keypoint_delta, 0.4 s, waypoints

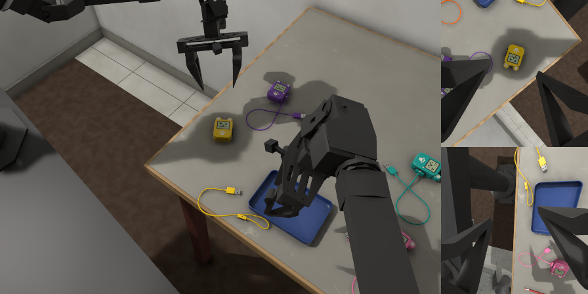R 79 546 269, -33 94 -10, 35 21 91, 66. L -22 579 568, 9 87 -48, -99 12 2, 66. Camera 703, -2 83 56, 100 3 0

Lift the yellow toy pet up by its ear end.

R491508512511503494512504493 L521554501490501508489500490
